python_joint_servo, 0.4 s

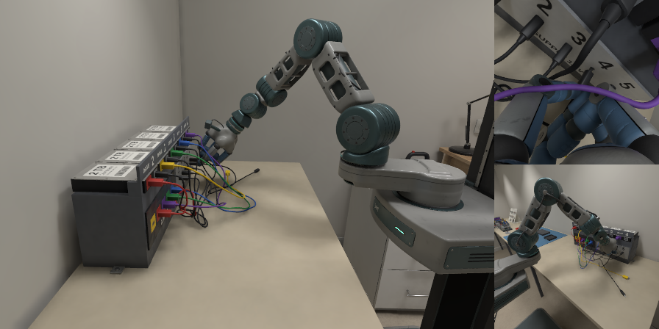R joints 14 40 33 108 -29 6 55, 640 -344 93, 66 -8 -75, -13 -99 0, 0, tips 0 -5 155, -23 0 95, 0 9 155, 16 0 125. Torso joints 574. Base. Camera 574 665 434, -9 -94 -33, -100 8 3
arm.servo_j([0.242, 0.707, 0.584, 1.890, -0.510, 0.111, 0.954])
arm.gripper.move(0.000)
arm.move_thumb(0.000, -0.005, 0.155)
arm.move_index(-0.023, 0.000, 0.095)
arm.move_middle(0.000, 0.009, 0.155)
arm.move_ring(0.016, 0.000, 0.125)
torso.move(0.574)
base.move(0.000, 0.000, 0.000)

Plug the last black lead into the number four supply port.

arm.servo_j([0.244, 0.705, 0.587, 1.885, -0.511, 0.114, 0.957])
arm.move_thumb(0.000, 0.008, 0.146)
arm.move_index(-0.024, 0.000, 0.098)
arm.move_middle(0.000, -0.008, 0.143)
arm.move_ring(0.020, 0.000, 0.120)
